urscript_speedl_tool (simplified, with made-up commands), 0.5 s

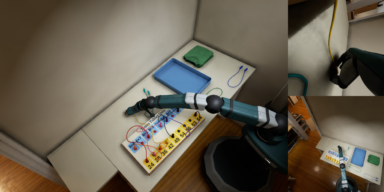R -177 1098 716, -22 81 55, -93 -1 -37, 2, tips 17 34 106, 18 58 108, 6 43 74. Base. Camera 1098, -6 79 61, 100 8 0

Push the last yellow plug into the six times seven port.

speedl(in_tool([-0.035, 0.001, -0.048, 0.00, 0.00, 0.00]), a=5)
rq_move(254)
set_thumb([0.002, 0.016, -0.007])
set_index([0.003, -0.014, -0.006])
set_middle([0.000, 0.000, -0.008])
set_base([0.000, 0.000, 0.000])
